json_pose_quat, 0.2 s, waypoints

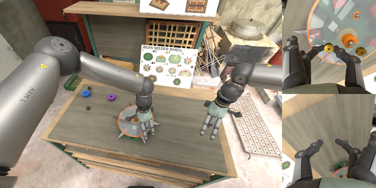R 477 -359 140, -1 0 -100, -90 43 1, 34, tips 0 -27 145, 23 102 129, 0 25 147, -23 101 131. L 490 -14 82, 1 0 -100, 92 40 1, 20, tips 0 20 144, 23 -87 141, 0 -18 146, -23 -79 145. Base. Head 0 48. Camera 135 -3 732, 67 0 -75, 0 -100 0
{"right": {"position": [0.477, -0.359, 0.140], "rotation": [0.002, 0.535, -0.845, -0.004], "gripper": 0.034, "thumb": [0.000, -0.027, 0.145], "index": [0.023, 0.102, 0.129], "middle": [0.000, 0.025, 0.147], "ring": [-0.023, 0.101, 0.131]}, "left": {"position": [0.490, -0.014, 0.082], "rotation": [0.004, 0.547, 0.837, 0.004], "gripper": 0.020, "thumb": [0.000, 0.020, 0.144], "index": [0.023, -0.087, 0.141], "middle": [0.000, -0.018, 0.146], "ring": [-0.023, -0.079, 0.145]}, "base": [0.000, 0.000, 0.000], "head": [0.001, 0.837]}

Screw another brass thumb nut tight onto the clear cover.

{"right": {"position": [0.477, -0.358, 0.140], "index": [0.023, 0.103, 0.129], "middle": [0.000, 0.025, 0.146], "ring": [-0.023, 0.103, 0.129]}, "left": {"position": [0.491, -0.012, 0.082], "rotation": [0.001, 0.736, 0.677, 0.006], "gripper": 0.004, "thumb": [0.000, 0.011, 0.141], "middle": [0.000, -0.004, 0.141], "ring": [-0.023, -0.077, 0.145]}}
